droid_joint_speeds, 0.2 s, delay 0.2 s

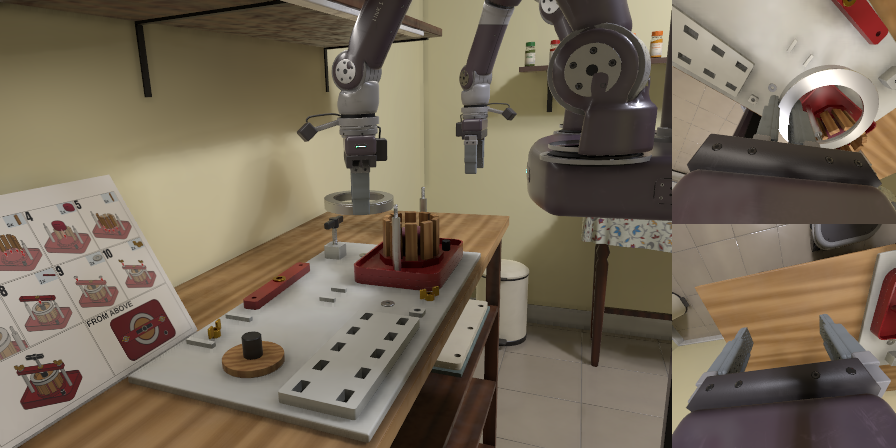R joints 43 23 21 108 0 28 -43, 322 -433 1029, 0 0 -100, 0 100 0, 94. L joints -9 16 32 101 1 31 -145, 415 129 1038, 2 -1 -100, 44 -90 2, 18. Torso joints 815. Base. Camera 80 936 1222, 42 -88 -24, -91 -42 -5

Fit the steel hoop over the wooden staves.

[0.00, 0.00, 0.00, 0.01, 0.00, 0.00, 0.00, 0.00, -0.63, 0.04, -0.02, -0.05, -0.02, 0.04, 0.44, 1.00, 0.000, 0.000, 0.000, 0.00]
